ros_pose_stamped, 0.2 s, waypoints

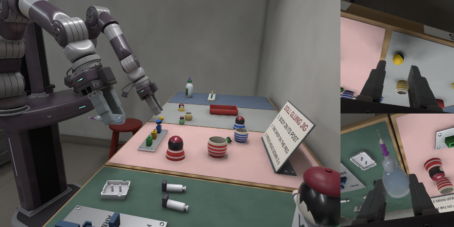R 618 -226 146, 46 8 -88, -17 99 0, 38. L 516 160 46, 49 17 -85, -35 94 -1, 37. Base. Camera 995 -635 324, -45 84 -30, 88 47 1
right_pose: {position: {x: 0.6181, y: -0.2264, z: 0.1463}, orientation: {x: -0.084, y: 0.967, z: 0.019, w: 0.239}}
right_gripper: {position: 0.0380}
left_pose: {position: {x: 0.5157, y: 0.1597, z: 0.0456}, orientation: {x: -0.171, y: 0.947, z: 0.043, w: 0.267}}
left_gripper: {position: 0.0375}
base: {forward: 0.0000, left: 0.0000, turn_left: 0.000}

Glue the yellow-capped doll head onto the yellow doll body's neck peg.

right_pose: {position: {x: 0.6184, y: -0.2263, z: 0.1458}, orientation: {x: -0.087, y: 0.967, z: 0.019, w: 0.240}}
right_gripper: {position: 0.0367}
left_pose: {position: {x: 0.5281, y: 0.1635, z: 0.0194}, orientation: {x: -0.176, y: 0.947, z: 0.044, w: 0.266}}
left_gripper: {position: 0.0304}
base: {forward: 0.0002, left: -0.0002, turn_left: 0.000}
